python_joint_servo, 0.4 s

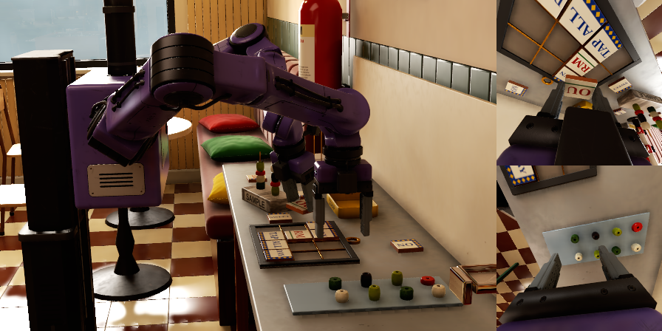R joints 145 55 30 113 89 83 -77, 460 -300 883, 0 0 -100, 100 3 0, 72. L joints 115 6 67 104 -53 -97 -24, 427 -4 853, 23 26 -94, -58 81 8, 54. Torso joints 647. Base. Camera 230 -1532 1296, 5 97 -23, 100 -6 -2
right.servo_j([2.530, 0.964, 0.519, 1.976, 1.547, 1.456, -1.347])
right.gripper.move(0.072)
left.servo_j([2.011, 0.108, 1.161, 1.807, -0.920, -1.696, -0.423])
left.gripper.move(0.054)
torso.move(0.647)
base.move(0.000, 0.000, 0.000)

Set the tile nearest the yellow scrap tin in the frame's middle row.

left.servo_j([1.815, 0.074, 1.250, 1.800, -1.195, -1.604, -0.903])
left.gripper.move(0.049)
